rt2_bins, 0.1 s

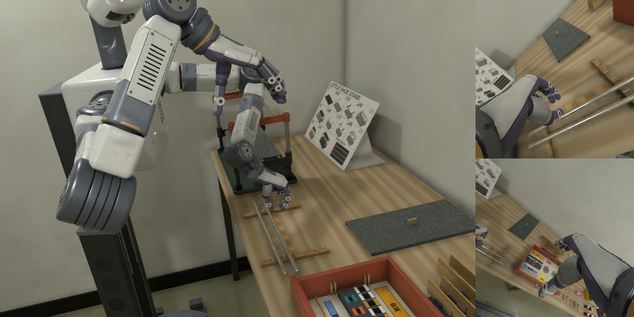R 411 -325 1354, 5 3 -100, 95 29 6, 96, tips 15 -12 123, 21 106 124, 4 106 125, -13 107 122, -28 104 102. L 448 22 898, -3 0 -100, -97 -25 3, 20, tips 15 -29 125, 24 -64 125, 6 -64 125, -10 -40 66, -22 -39 60. Base. Camera 453 -1037 1572, -9 90 -42, 99 5 -11

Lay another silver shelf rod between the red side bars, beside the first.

0 128 128 128 128 128 128 0 128 128 128 128 128 128 128 128 128 128 128 128 128 128 128 127 125 119 128 127 127 202 128 128 128 128 128 128 128 128 128 128 128 128 128 128 128 128 128 128
